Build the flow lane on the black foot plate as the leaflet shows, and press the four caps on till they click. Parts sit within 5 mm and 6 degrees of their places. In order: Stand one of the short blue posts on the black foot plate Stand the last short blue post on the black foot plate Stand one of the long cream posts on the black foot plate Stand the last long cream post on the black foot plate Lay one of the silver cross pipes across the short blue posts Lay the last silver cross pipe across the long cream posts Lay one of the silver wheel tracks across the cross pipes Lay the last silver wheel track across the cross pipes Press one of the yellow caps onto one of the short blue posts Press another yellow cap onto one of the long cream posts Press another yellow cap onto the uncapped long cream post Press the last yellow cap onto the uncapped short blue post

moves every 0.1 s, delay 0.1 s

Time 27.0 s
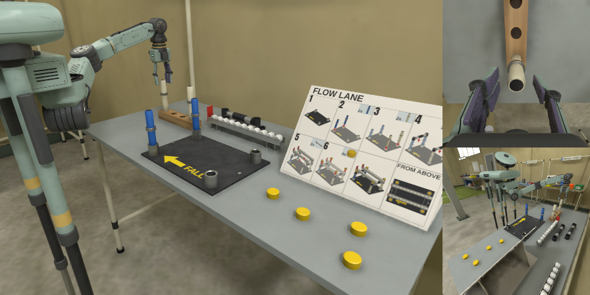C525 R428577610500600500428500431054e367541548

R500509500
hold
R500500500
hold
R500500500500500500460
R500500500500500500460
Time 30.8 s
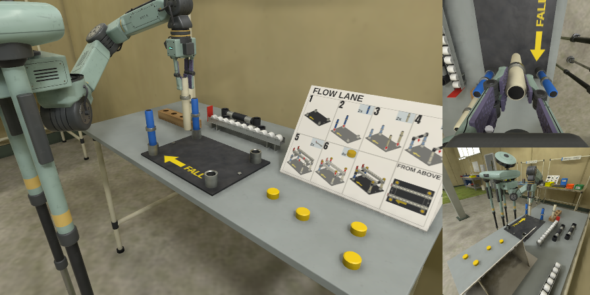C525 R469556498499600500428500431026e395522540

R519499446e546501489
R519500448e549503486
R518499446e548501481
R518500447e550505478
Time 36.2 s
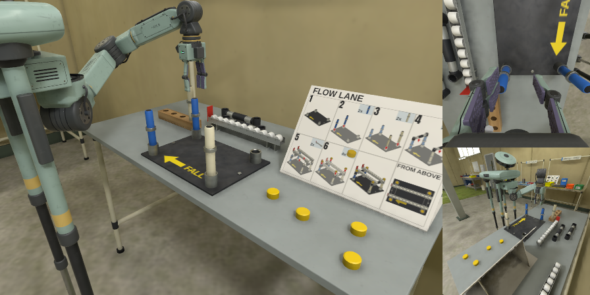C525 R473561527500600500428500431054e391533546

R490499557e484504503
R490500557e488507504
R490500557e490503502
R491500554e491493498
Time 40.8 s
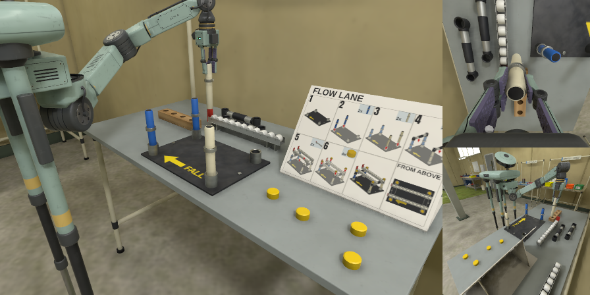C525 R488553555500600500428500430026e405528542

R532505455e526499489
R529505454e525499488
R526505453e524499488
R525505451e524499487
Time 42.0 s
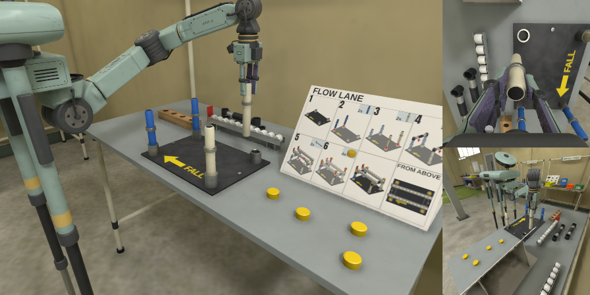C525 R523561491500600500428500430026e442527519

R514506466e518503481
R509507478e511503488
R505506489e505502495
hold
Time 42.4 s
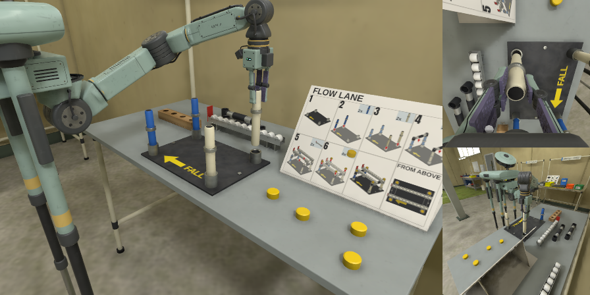C525 R528563480500600500428500430026e448528513

hold
hold
R500506501
R500512501
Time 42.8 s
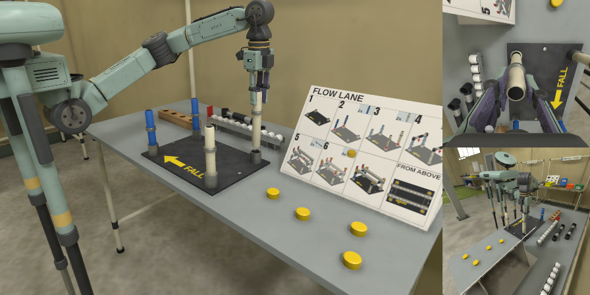C525 R528565480500600500428500430026e448529513

R500513501
R500511500
R500511500
R500513500
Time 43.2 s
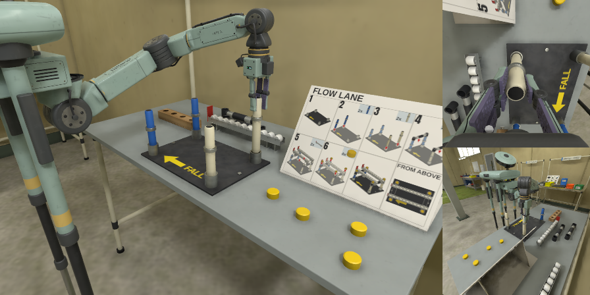C525 R528569480500600500428500430026e448531515

R500516500
R500517500e498505505
R500516500e499504504
R499513500e500505504
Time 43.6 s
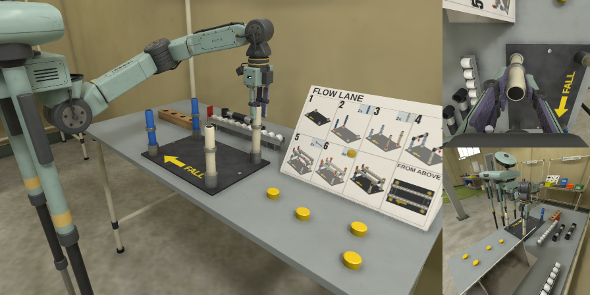C525 R528576480500600500428500430026e448534517

R499507500e501504502
Re501501500
hold
hold
R500502500499500501522
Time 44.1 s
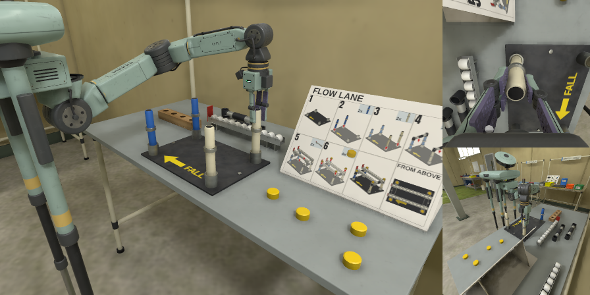C525 R528579480500600500428500430026e447535518

hold
hold
R500502499
hold
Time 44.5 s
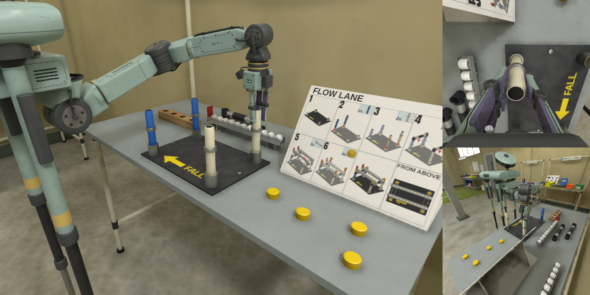C525 R528579480500600500429500430027e448535518

R500501500500501500500
hold
R500499500500500500500
hold
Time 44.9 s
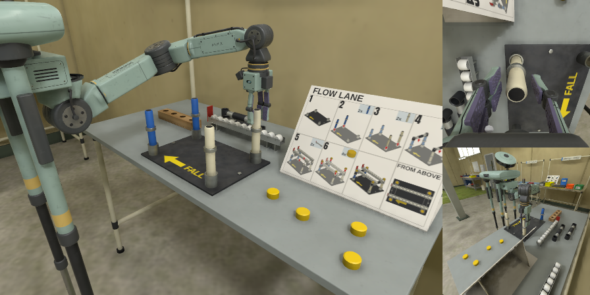C525 R528579480500600500428500430048e448536518

hold
hold
R500489500
R498478502
R490478514e489488506
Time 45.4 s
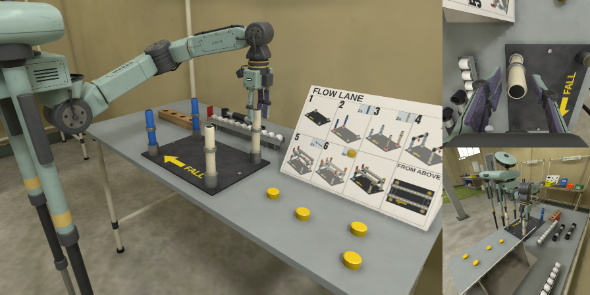C525 R528575480500600500428500430048e448534517

R481486529e478490519
R476499540e471498529
R475509545e469505532
R481516548e472509529
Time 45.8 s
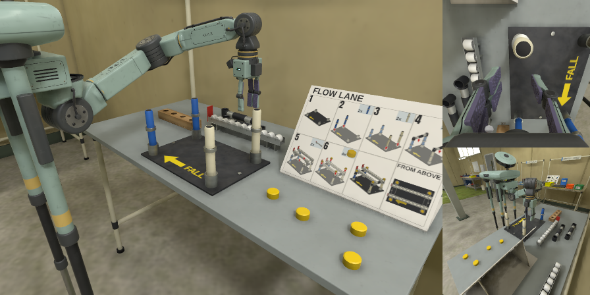C525 R518573496500600500428500430048e436532528

R488517550e478511523
R495518551e484512517
R500518551e489512513
R504517552e494512509
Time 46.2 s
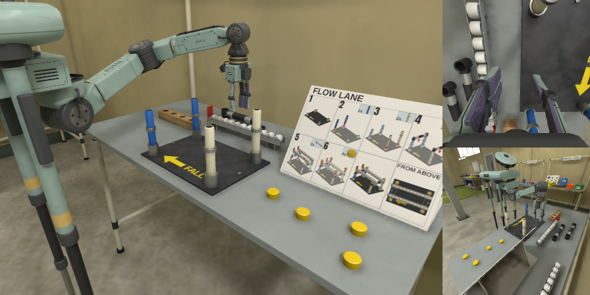C525 R515580517500600499428499430048e428537536

R507517552e498513506
R509517551e503513503
R510517551e506512500
R510518550e510513498
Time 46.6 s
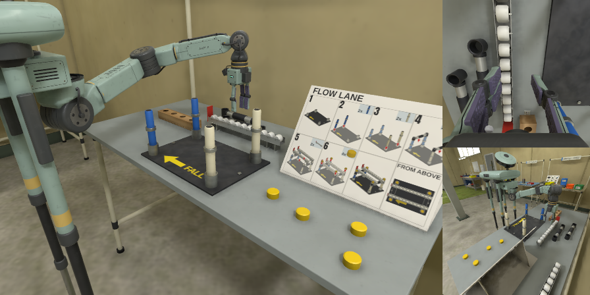C525 R517588540499600499428499430048e429543537

R511518549e513511494
R510518546
R509517538
R506516525
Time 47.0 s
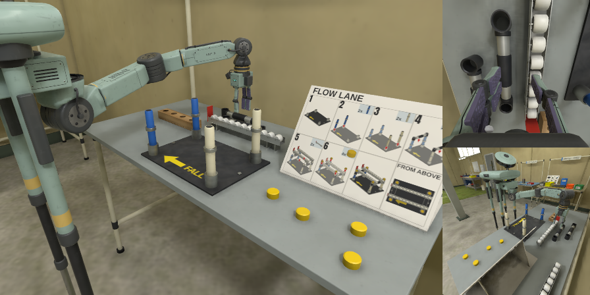C525 R521596560499600499428499430048e436549534

R504514513
R502508505
hold
hold
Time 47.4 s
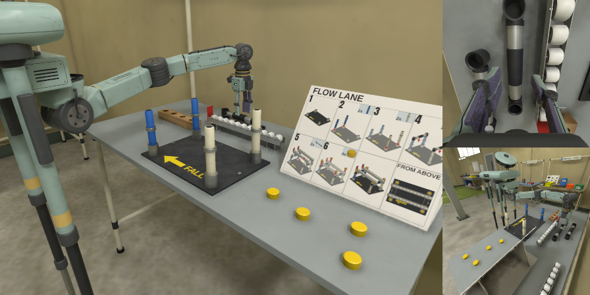C525 R522599563500600499428499430048e437551534

hold
hold
R501508500
R502516500
R502523500
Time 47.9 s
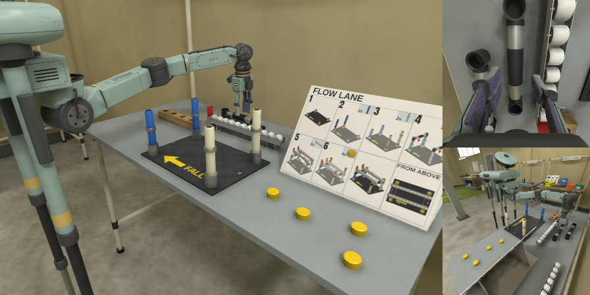C525 R522602563500600500428500430048e437553534

R502525500
R501526500
R500523500e497507503
R500519500e497505502
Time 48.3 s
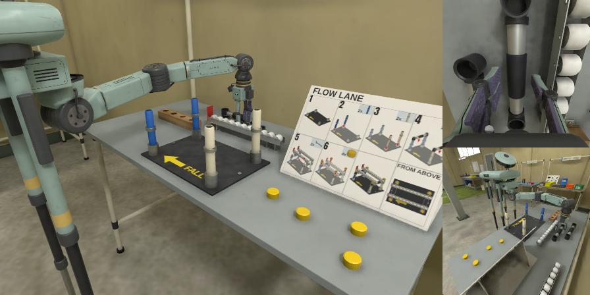C525 R523611563500600500428500430048e437557535

R500513500e497506502
R500508499
R500502500
hold
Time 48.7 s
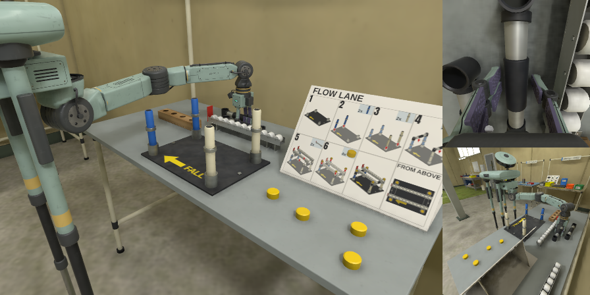C525 R522617563500600500428500430048e436559536

hold
R500500500500500500460
R500500500500500500460
R500500500500500500460
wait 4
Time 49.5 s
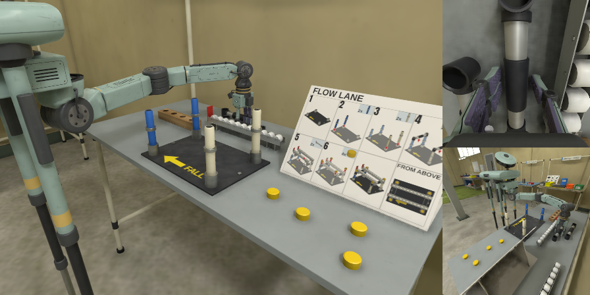C525 R522617563500600500428500430043e436559536

R500500500500500500460
R500500500500500500465
hold
hold
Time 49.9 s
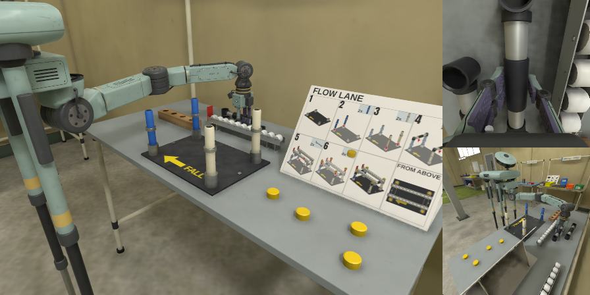C525 R522617563500600500428500430034e436559536

hold
R500494500
R500482500
R498467498500498500500
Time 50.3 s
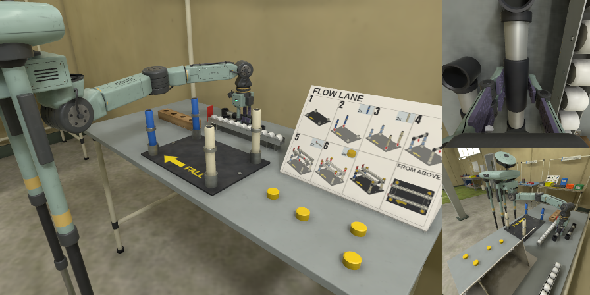C525 R522616563500600500428500430034e436559536

R495454495500496500500
R490448492500494500500e490472501
R486446489500492500500e486470503
R482448486500489500500e482473505
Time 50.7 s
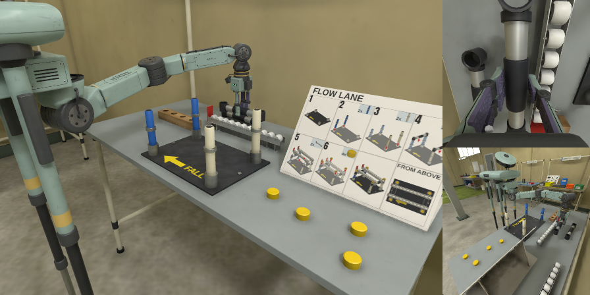C525 R519594560500600500434500424034e432547536

R480451483500487500500e481472504
R477455481499486501500e479474503
R474457479499484501500e477474503
R470461476499481500500
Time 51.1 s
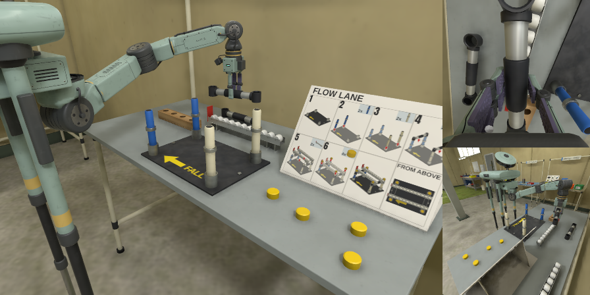C525 R509574552500600501452501412034e422535538

R466467472499478500500
R462475469499476501500e464480506
R460482467499475501500e462480504
R458489465499473501500
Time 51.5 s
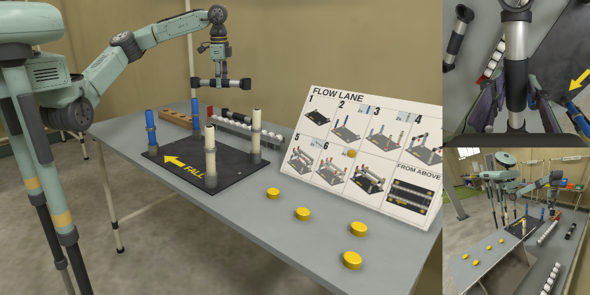C525 R496563540501600501480501402034e411529540

R458496466498473501500e465497507
R457501465498472501500e464499507
R457505465499472501500e466503507
R458506465499473501500e470504506
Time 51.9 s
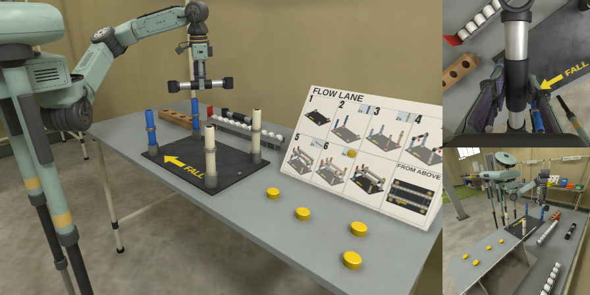C525 R476562523501600501526501403034e391525543

R458507465498474500500e469502503
R459507466499474500500e473505504
R464506470499476501500e478504502
R472505476498481501500e481498498
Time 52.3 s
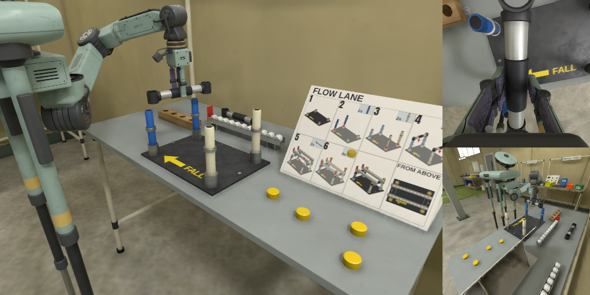C525 R461565510501600501556501417034e381526544

R479503482499486501500e486499499
R487501490499492500500e495505502
R495501496
hold
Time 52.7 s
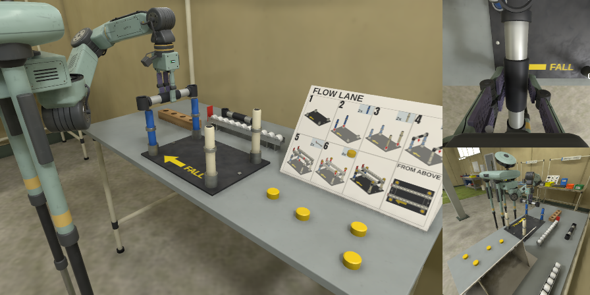C525 R453567503501600500570500428033e375527544

hold
hold
R500500511
R501501523
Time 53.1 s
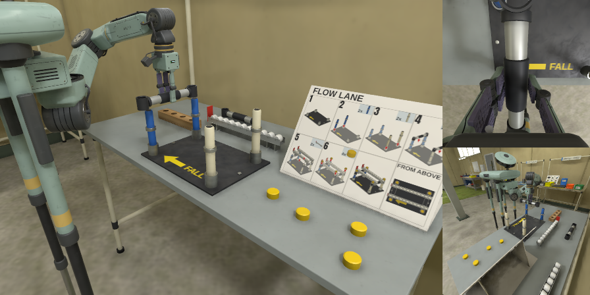C525 R453567504500600500570500428033e375527544

R501502531
R501504531
R500507523
R501510514
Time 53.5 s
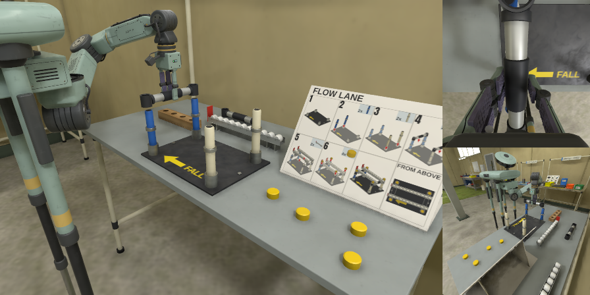C525 R453568516500600499570499428033e372532546

R501512507
R500514502e498504501
R500517500e498504501
R500520500
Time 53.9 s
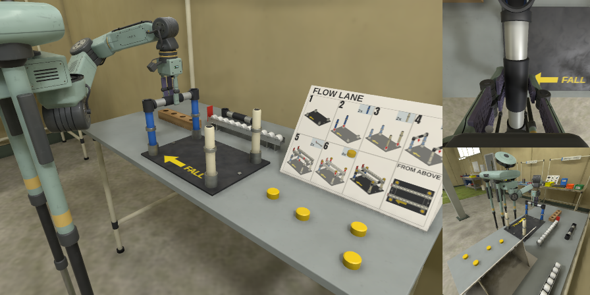C525 R453574519500600500570500428034e370535547

R500523500
R499525500
R499522499
R500518500
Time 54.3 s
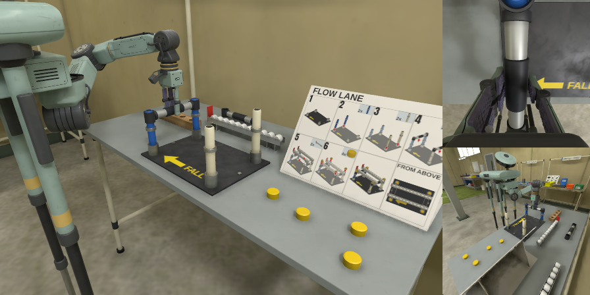C525 R453586519500600500570500428033e369541549

R500509500
hold
hold
hold
R500501500500500501520
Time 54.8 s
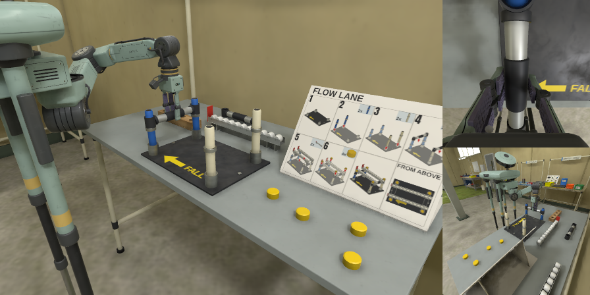C525 R453588519500600500570500428033e369542549

hold
hold
hold
hold
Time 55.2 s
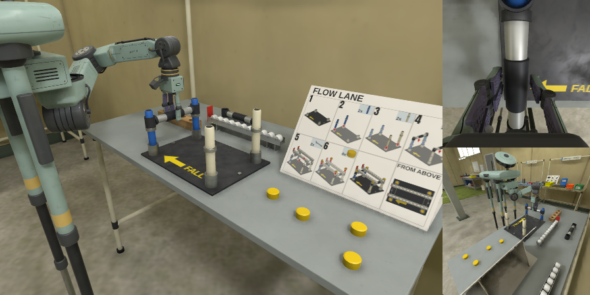C525 R453589519500600500570500428053e369542549

hold
hold
hold
R500489500500500500506
R500478502e499487496
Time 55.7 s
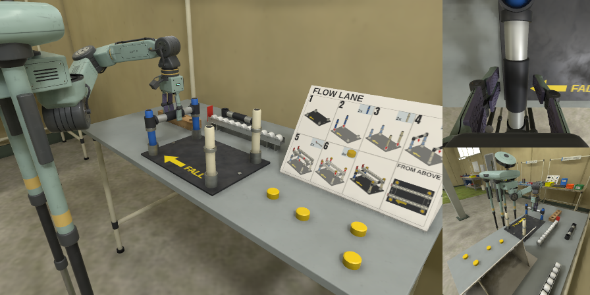C525 R453588519499600500570500428054e370542549

R500468511500495500500
R501461522500489500500
R501462531500486500500
R501466537500483500500
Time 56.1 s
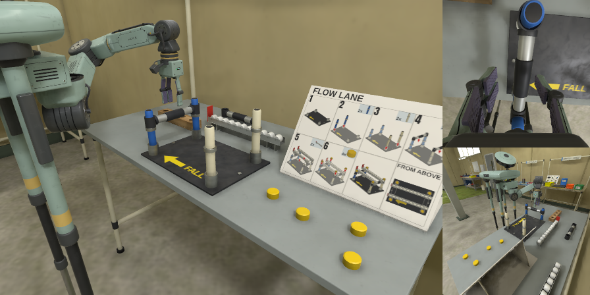C525 R453573525500600500577500436060e369535547

R501477543500480500500e496486493
R501488548501478500500
R501507548501478500500
R502524543501480500500
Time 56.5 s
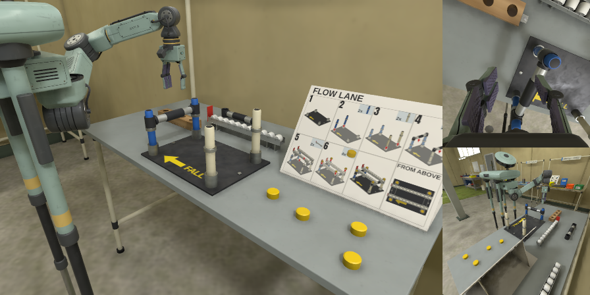C525 R453566547500600499594500465060e367531545

R501535538501482500500
R501539534501484500500e497514505
R501538529501487500500e498514505
R501534524501489500500e499514505
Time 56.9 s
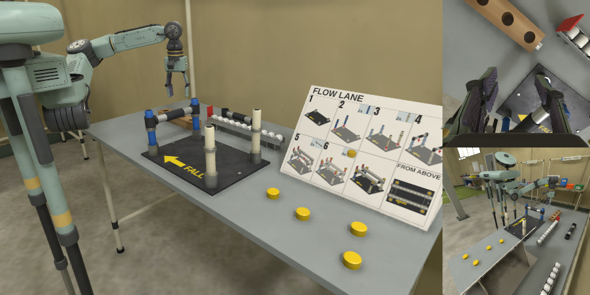C525 R453582562499600500599501489060e366537547

R501524517501492499500e499511504
R500517512501494499500e499507502
R500508506
hold
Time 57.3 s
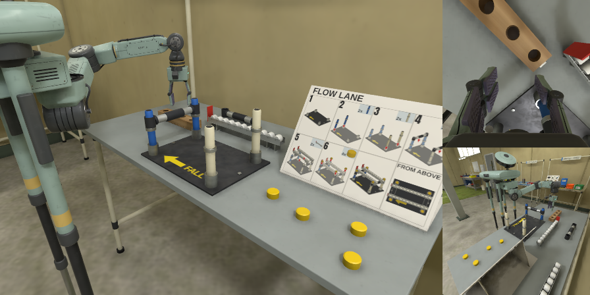C525 R454589567500600500600500498060e366540548

R500500500500500500500
hold
hold
B501497500
B504492500
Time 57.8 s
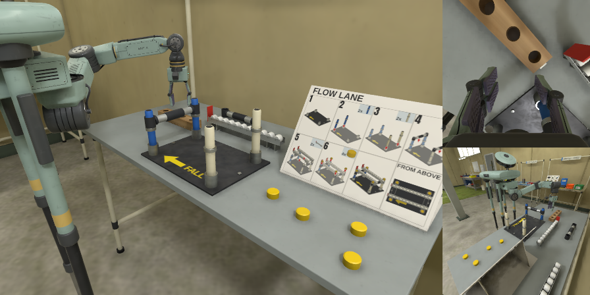C525 R454589567500600500600500498060e366540548

R501500499 B507485500
B509480500
B511475501
B514470501
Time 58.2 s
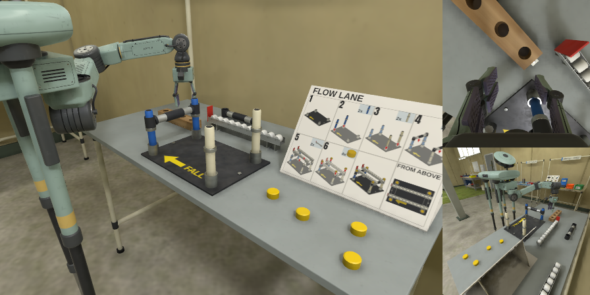C525 R462589564500600500600500498060e375540545

B516466501
B518463500
B519461500
B519459501
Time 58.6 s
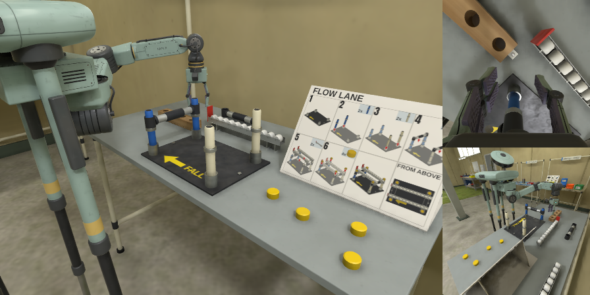C525 R478589558500600500600500498060e391540539

B519459501
B519459501
B519460501
B519461501
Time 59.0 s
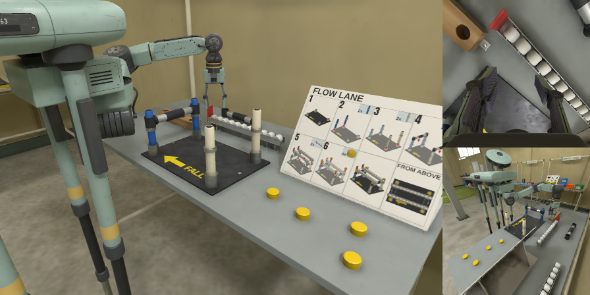C525 R497589552500600500600500498060e409540533

B518463500
B515467500
B514471500
B512476501
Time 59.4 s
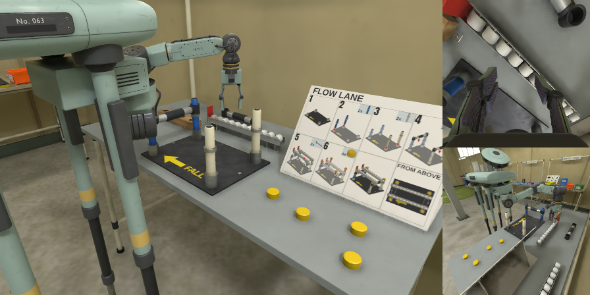C525 R512589547500600500600500498060e425540527

B509480501
B506486500
B504492500
hold
